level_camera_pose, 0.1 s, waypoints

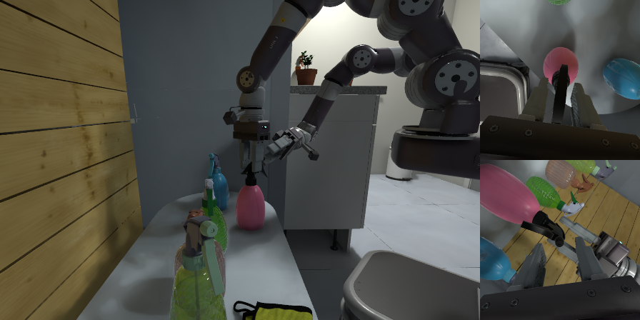R 85 130 679, -69 24 -69, 34 -73 -59, 45. L 30 150 624, 0 100 -1, -66 1 75, 36. Camera 786, 0 21 98, 100 0 0
R521533420431524431534427441045 L508538406500600499434501575036

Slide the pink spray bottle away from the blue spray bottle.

R530531429432524431535428440045 L508538406488598487432501573036
